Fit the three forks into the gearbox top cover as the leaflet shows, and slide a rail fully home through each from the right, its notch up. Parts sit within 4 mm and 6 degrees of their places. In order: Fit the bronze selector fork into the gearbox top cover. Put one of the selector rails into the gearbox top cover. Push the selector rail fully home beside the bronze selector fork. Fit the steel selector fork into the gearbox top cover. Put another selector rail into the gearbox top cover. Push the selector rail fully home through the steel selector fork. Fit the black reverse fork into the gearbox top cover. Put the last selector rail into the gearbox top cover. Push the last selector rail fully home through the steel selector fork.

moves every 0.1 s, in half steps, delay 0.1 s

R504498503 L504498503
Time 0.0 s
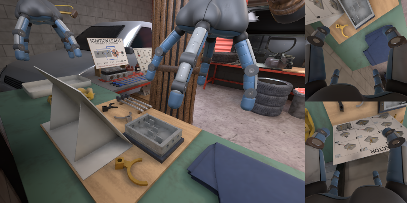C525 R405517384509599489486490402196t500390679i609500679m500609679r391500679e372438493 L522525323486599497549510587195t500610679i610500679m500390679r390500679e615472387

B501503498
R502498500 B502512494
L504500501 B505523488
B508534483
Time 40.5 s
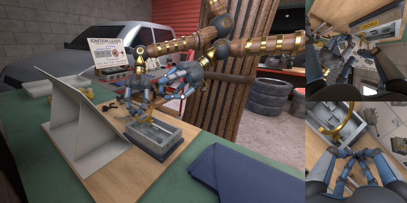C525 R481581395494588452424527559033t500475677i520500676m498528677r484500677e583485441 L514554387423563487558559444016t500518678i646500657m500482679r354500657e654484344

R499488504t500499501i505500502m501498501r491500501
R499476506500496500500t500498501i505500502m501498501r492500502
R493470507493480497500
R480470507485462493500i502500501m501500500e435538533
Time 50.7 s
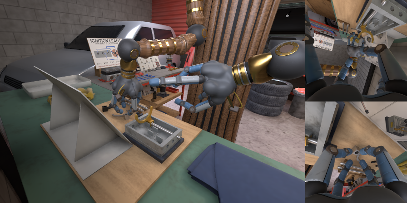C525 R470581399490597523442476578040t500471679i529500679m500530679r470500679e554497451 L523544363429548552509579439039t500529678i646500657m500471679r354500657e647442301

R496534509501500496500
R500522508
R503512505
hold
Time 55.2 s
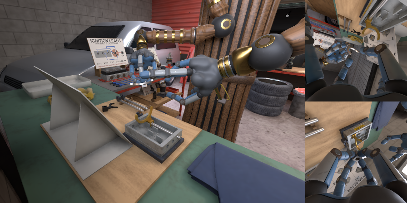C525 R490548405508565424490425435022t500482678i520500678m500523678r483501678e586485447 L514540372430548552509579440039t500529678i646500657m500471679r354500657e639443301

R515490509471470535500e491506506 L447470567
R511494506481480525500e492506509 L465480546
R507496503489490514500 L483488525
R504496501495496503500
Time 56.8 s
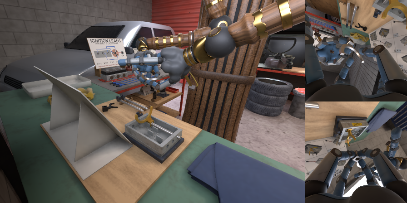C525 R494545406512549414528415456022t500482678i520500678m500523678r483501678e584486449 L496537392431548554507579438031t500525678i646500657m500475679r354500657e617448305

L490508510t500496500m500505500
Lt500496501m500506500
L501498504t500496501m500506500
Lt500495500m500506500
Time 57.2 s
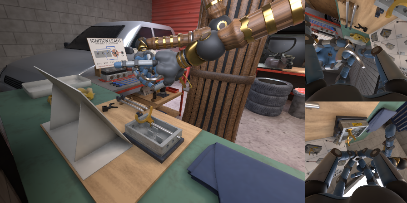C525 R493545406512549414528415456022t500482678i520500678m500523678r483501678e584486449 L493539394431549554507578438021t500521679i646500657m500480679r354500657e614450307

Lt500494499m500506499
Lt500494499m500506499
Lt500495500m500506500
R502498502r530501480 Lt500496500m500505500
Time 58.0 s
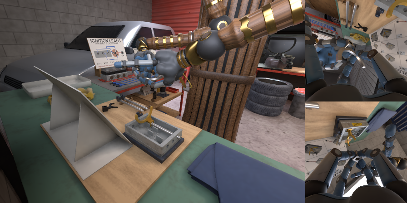C525 R494545406512549414528415456022t500482678i520500678m500523678r483501678e584486449 L493539394431549554507578438002t500512679i645500658m500490679r355500659e614450307

Lt500477483i492500506r508500506
Lt500477484i492500506r508500506
L502498500i492500505r508500505
L502498498i492500505r508500505
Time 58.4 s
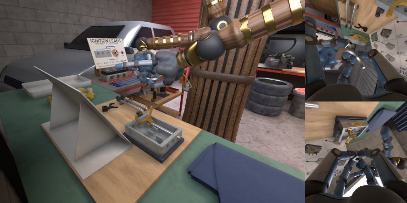C525 R494545406512549414528415456022t500482678i520500678m500523678r483501678e584486449 L492539394431549554507578438000t500511677i635500666m500491678r365500666e614450307

Li492500505r508500505
Rt500525483i466502476m499461473r530500480 Li492500505r508500505
Li491500505r509500505
Li491500504r507500504
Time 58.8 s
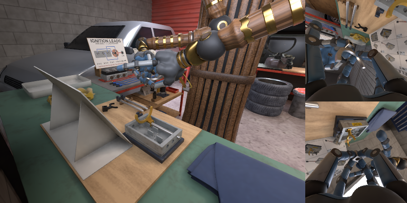C525 R494545406512549414528415456022t500482678i520500678m500523678r483501678e584486449 L493539394431549554507578438000t500511678i625500672m500491678r375500672e614450307

Rt500513492i481501489m500479488r516500491
Rt500500501i500499500m500499500r501500500 Li496500502r504500502
Rt500499500i501500500m500501500r499500500
Rt500499500i501500500m500501500r499500500
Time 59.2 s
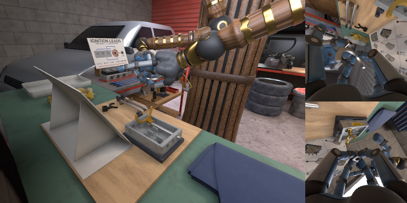C525 R494545406512549414528415456023t500481678i521501679m500524679r482501679e584486449 L493539394431549554507578438000t500511678i617500676m500491678r382500676e614450307

Rt500498499i501500499m500501499r498500499
Rt500498499i502500499m500502499r498500499
Rt500492500i507500500m500506500r490499499
Rm500505501r491499500
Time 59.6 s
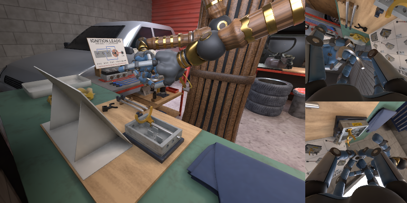C525 R494545406512549414528415456028t500479678i523500678m500526678r480501679e584486449 L493539394431549554507578438000t500511678i616500677m501491678r383500677e614450307

Ri504500501m500502501
Rm500499500 Lm497534474r501500500
R501496506
R499490518
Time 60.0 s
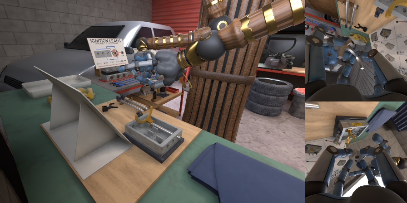C525 R494545406512549414528415456039t500472678i529500679m500530679r471500679e584486449 L493539394431549554507578438000t500511678i616500677m502491678r384500677e614450307

R496484534500502498500 L502496500498500500500
R491480549503506494500 L503494496497498495500
R485486558505514483500 L503490482488490486500
R479502557510524469500e481512517 L505484462478482476500
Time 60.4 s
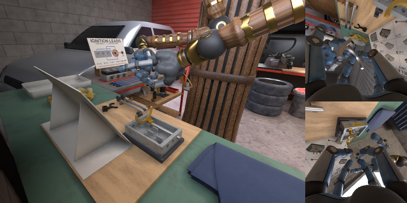C525 R492542413511550414525415454038t500472678i529500679m500529679r471500679e584487449 L493539393431550553508577437000t500511678i616500677m501491678r385500677e613448306

R472518552512532459500e481512523 L508486447468476464500
R471528545513538454500e481510515 L510498437459470456500
R469534545515544450500e482510511 L509514430456466453500
R469536545516548448500e480510500 L508538426452462452500e355420546
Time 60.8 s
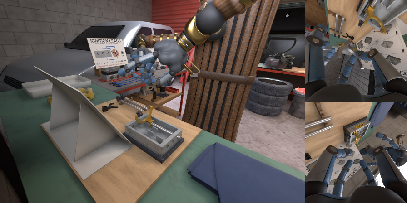C525 R487545424506555416488417445038t500472678i529500679m500529679r471500679e580489452 L495538381440575527537556426000t500511678i616500677m501491678r385500677e594425300

R467536547516550448500e474510489 L506558426452462454500e395496560
R467536547514552450500e470510486 L508574436456466461500e431552562
R471536545511552451500e470508486 L513582452465474469500e445562565
R471536545511554451500e470508486 L509574471477484479500e472566552
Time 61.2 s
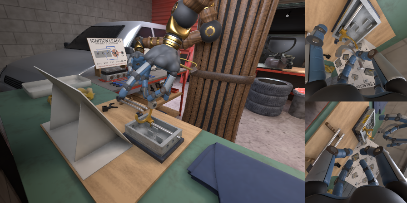C525 R478554435499562422437439452038t500472678i529500679m500529679r471500679e574491451 L497551364466593486569515429000t500511678i616500677m501491678r384500677e572421310

R471538545511556451500e472508489 L505560485488492490500e502568533
R469536545509556453500e472508489 L505542495494496497500
R470534543508558455500e471508491 L504524499
R469536545506560456500e473508491
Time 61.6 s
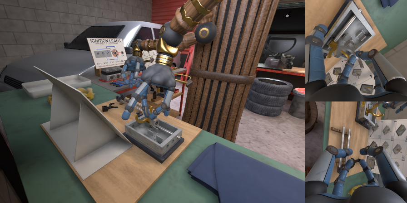C525 R471563445492569428406472483038t500472678i529500679m500529679r471500679e567493449 L498565359477594473575500434000t500511678i616500677m500491678r384500677e570434318

R469536545506560458500e471508493 L504502503t501477484m497534473
R471536545503560460500e478506506
R471536545503560462500e485506514
R472532542502558466500
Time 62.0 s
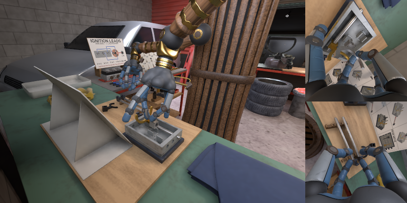C525 R463571455485575436404505528038t500472678i529500679m500529679r471500679e561495448 L498566359476593473575500434000t500511677i616500677m500491678r384500677e570435319

R477526534501550472500
R485518524502536480500
R493510513502520488500
R499502506501508496500
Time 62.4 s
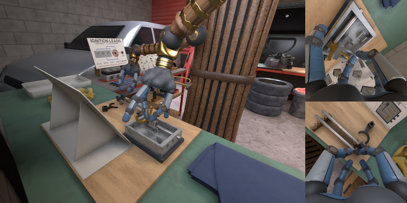C525 R457578463481580443424525560038t500472678i529500679m500529679r471500679e557496449 L498566359476593473575500434000t500511677i616500677m499491678r384500677e570435319

hold
hold
R502498500
hold
Lt501477484m500534473
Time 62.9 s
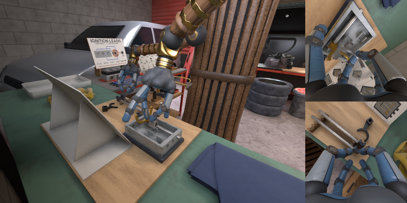C525 R457579464480580444427526563038t500472678i529500679m500529679r471500679e556496449 L498566359476593473575500434000t500511677i616500677m499491678r384500677e570435319

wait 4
R504498501
hold
hold
R501504494 L504504501500502500500
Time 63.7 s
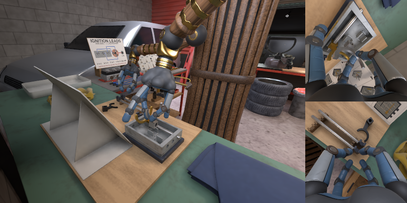C525 R457579464480580444427526563038t500472678i529500679m500529679r471500679e556496449 L498566359476593473575500434000t500511677i616500677m499491678r384500677e570435319

R500512488 L502512500500506500500
R499518484500502500500 L502516500502506500500
R497522481 L502518500
R497522481 L502520500502502500500
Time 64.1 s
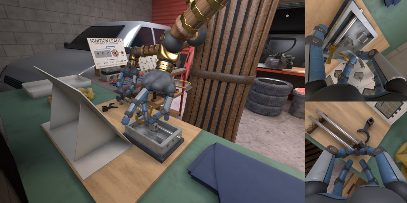C525 R456582461480580444427526564038t500472678i529500679m500529679r471500679e557496449 L498570359476594474573500432000t500511677i616500677m499491678r384500677e570436320

R499520486 L502522500502502498500e513526507
R500514490 L502518500503500496500e519530506
R499508494 L502512498e518524503
L502506498502500500500
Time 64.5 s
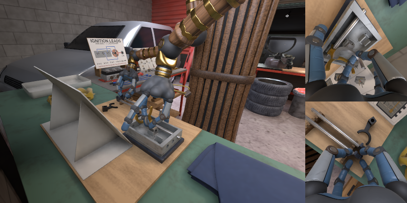C525 R456586458480580444427526564038t500472678i529500679m500529679r471500679e556496449 L498574359477594476573500432000t500511677i616500677m499491678r384500677e573442321

hold
R502498500
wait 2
Rt500504501i494500500m500495500r505500500 Lt500488493m500519488
Lt500499500m500501500
Rt500504500i494500500m500495500r505500500 Lt500501500m500499500
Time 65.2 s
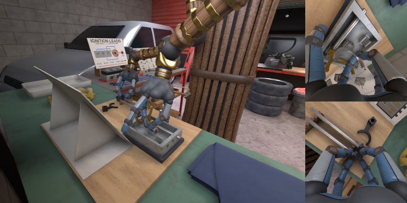C525 R455587457480580444427526564037t500472679i528500679m500528679r472500679e556496450 L498575359477594477573501432000t500511678i616500677m499491678r384500677e574443321

Rt500506500i499500500m500494500r505500500 Lt500501499m500499499
Rm500499500r505500500 Lt500502499m500499499
Rt500500499i501500499r505500500 Lt500502499m500498499
Rt500499499i500500499r506500500 Lt500503500m500497500
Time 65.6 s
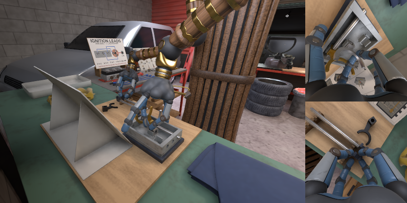C525 R455586457480580444427526564028t500477680i524500680m500525680r478500679e556496450 L498575359477594477573501432006t500514678i616500677m499488678r384500677e574443321

Rr506500500 Lt500502500m500497500
Rr506500500 Li513500494m500496501r487500494
Rr506500500 Lt500501501i517500491r483500491
Rr504500499 Li517500490m501497501r479500487
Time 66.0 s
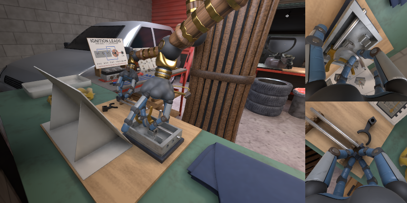C525 R455587457480580444427526564030t500476679i525500679m500526680r484500680e556496450 L498575359477594477573501432011t500516678i618500676m499485678r382500676e574443321

Rt500509495i487500494m499486493r513500492 Lt500501501i514500490r482500487
Rt500516491i477500487m499475486r522500484 Li514500489r487500490
Rt500517491i476501486m499474485r523500484 Li511500491r492500493
Rt500518490i479503487m499471482r524499483 L504492503
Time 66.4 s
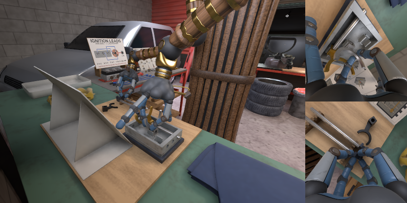C525 R456587457480580444427526564027t500478678i520498677m501524679r489500678e556496450 L498575359477594477573501432015t500517679i639500664m500483679r359500661e574443321

Rt500520489m498468480r526499482 L507482505r497500498
R500488498t500522487i480503488m498465477r528499479 L514464513502500502500i502500499
R500474498t500522486 L520446522502498509500
R498460491i480504488m497465477 L528440538506498522500
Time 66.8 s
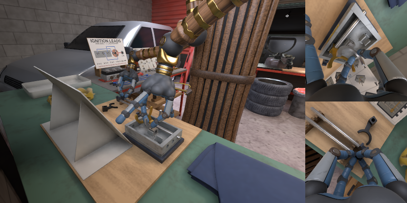C525 R456586458480580444427526564025t500479678i516498674m502523679r490501677e556496449 L499571360476594477573502431015t500517679i645500658m500482679r354500657e575441319

R493450480500500500500m495465476r526499481 L538442558513496537500e581518460
R485452461500500498500 L544450569520496546500e610542468
R475464440501498494500 L542458571521496551500e625562483
R466476422503496493500 L534466569521496549500e626570499
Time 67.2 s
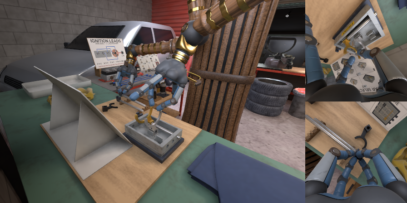C525 R453577452480581445427525564025t500479678i516498675m502523679r491500676e559495448 L505558372455588484571525435015t500517679i646500658m500482679r354500657e592445311

R456490408503496493500t500523486i481505488m495464476r525499482 L526474558519498540500e606560510
R452502399503496493500 L519482540513500529500
R458514407503496493500e461508511 L510492520507500516500
R465520426501498494500 L502498509
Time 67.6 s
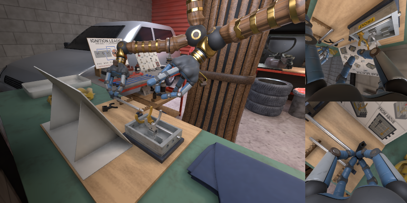C525 R444575432486584448427527563025t500479678i516498675m501523679r491500676e554497450 L510551384431572494561553441015t500517679i646500658m500482679r354500658e614457312

R478518455
R492514478498500500500t499523485i482506489m495464475
R501506494
R504500501498500500500
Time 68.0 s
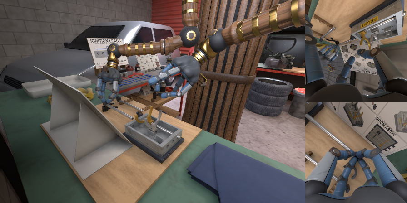C525 R439580421489586449427527562025t500479678i516498675m501523679r491500676e548498452 L510551385430571495560555442015t500517679i646500658m500482679r354500658e615458313

Ri482507489m494463474
hold
hold
Rt499524485i483507490r524498483
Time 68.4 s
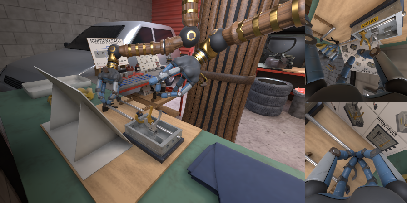C525 R439580421489585449427527562025t500479678i516498675m501523679r491500676e548498452 L510551385430571495560555442015t500517679i646500658m500482679r354500658e616458313

R502496502
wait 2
R504496501t499524484i484508491m494463474
R509496498
R514498492
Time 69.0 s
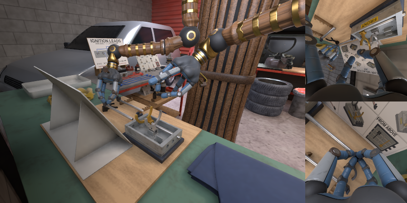C525 R439580421489585449427527562025t500479678i516499675m501523679r491500676e548498452 L510551385430571495560555442015t500517679i646500658m500482679r354500658e616458313

R521498486498502498500
R528496483
R527496485498502500500t499524484i486508491m494463473
R523498486
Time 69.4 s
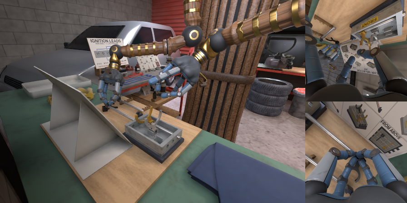C525 R442581418489586449427528563025t500479678i515499675m501524679r491500676e552497451 L510551385430571495560555442015t500517679i646500658m500482679r354500658e616458313

R514496488
R510496492
Rt499524484i487509492m493463473r524497483
R504498501
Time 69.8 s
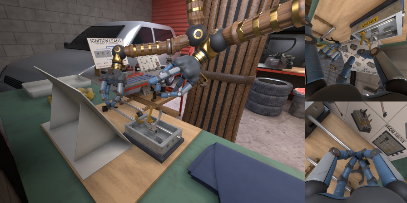C525 R446581415488585449428528563025t500479678i516499675m501523678r491500676e556496449 L510551385430571495560555442015t500517679i646500658m500482679r354500658e616458313

hold
R502496502
Rt499524483i488509493m493462472
Rt499524483
Rt499524483
Rt499524483
Rt499524484i489510494
Rt499525484
Rt499525484
Rt499525484
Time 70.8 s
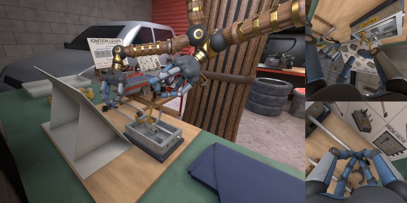C525 R446581415488585449428528563025t500479678i516499675m500524678r491500676e556496449 L510551385430571495560555442015t500517679i646500658m500482679r354500658e616458313

R507496497t499525483m493461471
R516496489t499525483i490510494
R531496475t499525484r524497484
R546496460t498525484i490510495e539488477
R556494451t498525484
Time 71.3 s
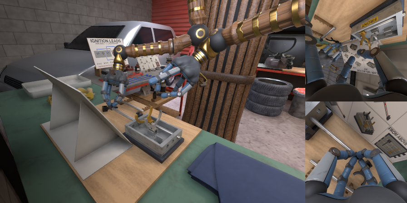C525 R449581412488585449428527563025t500479678i516499675m500523678r491500676e559495448 L510551385430571495560555442015t500517679i646500658m500482679r354500658e616458313

R556494453t498525484
R555496455496500499500t498525484i491511495
R553496455t498525483
R556496453t498525483e544478480
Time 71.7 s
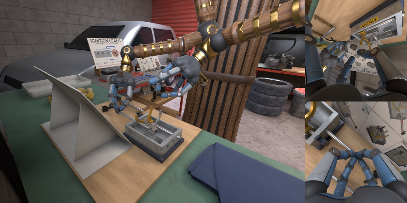C525 R461580401488585449427527563025t500479678i516499676m500523678r491500676e570492444 L510551384430571495560555442015t500517679i646500658m500482679r354500658e615458313

R557496454t498525483m493461470
R550498461t498525483
R538498471496500499500t498525483r523496484
R521496484t498525483
